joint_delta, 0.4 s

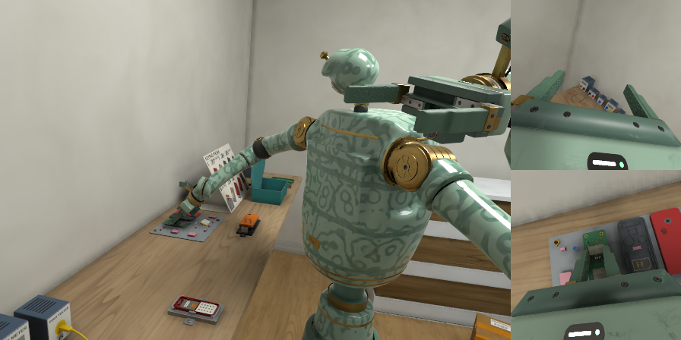R joints 22 72 -50 84 37 -43 -91, 455 -596 31, 53 -36 -77, -57 -82 -1, 25. L joints 9 65 57 127 -132 86 -1, 394 482 594, 100 -3 -7, -2 -99 16, 110. Torso joints 394. Base. Camera 666 784 608, -37 -90 -24, -93 36 6

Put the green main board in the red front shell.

R499499500500498500502484 B500500500
